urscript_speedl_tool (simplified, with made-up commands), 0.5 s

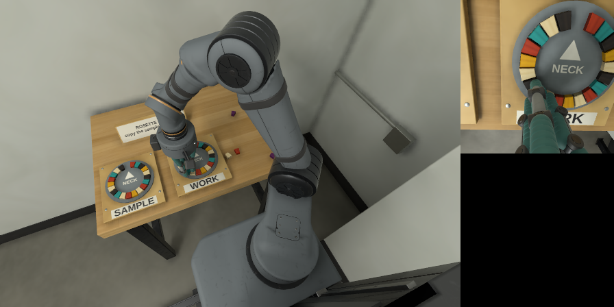R -143 643 373, 0 100 0, 35 0 94, 17. Base. Head -22 56. Camera 681, 0 83 56, 100 0 0

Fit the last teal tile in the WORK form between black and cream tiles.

speedl(in_tool([0.000, 0.000, 0.000, 0.00, 0.00, 0.00]), a=5)
rq_move(191)
set_base([0.000, 0.000, 0.000])
set_head([0.00, 0.00])
